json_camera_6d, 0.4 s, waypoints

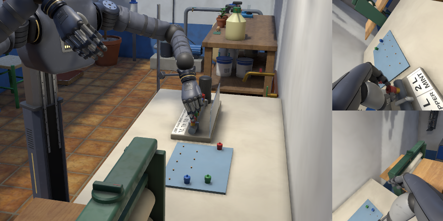R -181 -187 1149, 70 55 46, 21 46 -87, 96, tips 15 -12 123, 21 106 124, 4 106 125, -13 107 122, -28 104 102. L 103 25 1608, 27 91 31, 10 -34 93, 6, tips 16 -33 124, 15 -63 126, 7 -45 63, -10 -43 55, -22 -42 51. Base. Camera 696, 1 -93 -36
{"right": {"position": [-0.181, -0.187, 1.149], "rotation": [0.684, -0.701, -0.203, 0.209, 0.455, -0.865], "gripper": 0.096, "thumb": [0.015, -0.012, 0.123], "index": [0.021, 0.106, 0.124], "middle": [0.004, 0.106, 0.125], "ring": [-0.013, 0.107, 0.122], "little": [-0.028, 0.104, 0.102]}, "left": {"position": [0.103, 0.025, 1.608], "rotation": [-0.958, 0.224, 0.180, 0.096, -0.342, 0.935], "gripper": 0.006, "thumb": [0.016, -0.033, 0.124], "index": [0.015, -0.063, 0.126], "middle": [0.007, -0.045, 0.063], "ring": [-0.010, -0.043, 0.055], "little": [-0.022, -0.042, 0.051]}, "base": [0.000, 0.000, 0.000]}

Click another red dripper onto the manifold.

{"right": {"position": [-0.182, -0.187, 1.149], "rotation": [0.683, -0.701, -0.203, 0.209, 0.455, -0.865], "gripper": 0.096, "thumb": [0.015, -0.012, 0.123], "index": [0.021, 0.106, 0.124], "middle": [0.004, 0.106, 0.125], "ring": [-0.013, 0.107, 0.122], "little": [-0.028, 0.104, 0.102]}, "left": {"position": [0.103, 0.023, 1.608], "rotation": [-0.958, 0.225, 0.180, 0.095, -0.344, 0.934], "gripper": 0.015, "thumb": [0.016, -0.023, 0.124], "index": [0.015, -0.073, 0.126], "middle": [0.007, -0.045, 0.065], "ring": [-0.010, -0.043, 0.057], "little": [-0.022, -0.041, 0.052]}, "base": [0.000, 0.000, 0.000]}
